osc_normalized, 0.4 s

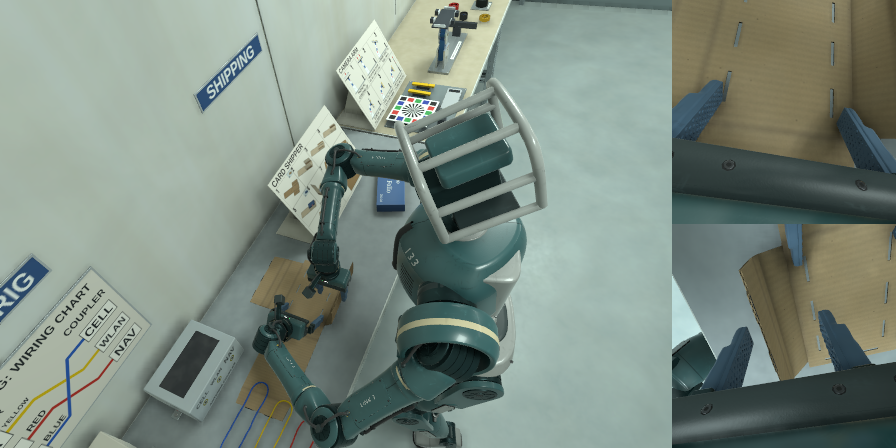R 346 -34 106, 4 -1 -100, 97 -22 4, 64. L 446 -5 17, -19 -72 -66, -97 25 0, 110. Base. Camera 107 542 1168, 20 -60 -77, -98 -16 -12

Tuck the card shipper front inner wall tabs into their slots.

[-0.034, 0.009, 0.084, -0.002, -0.018, 0.000, -0.16, 0.000, 0.000, 0.000, 0.000, 0.000, 0.000, -1.00, 0.000, 0.000, 0.000]
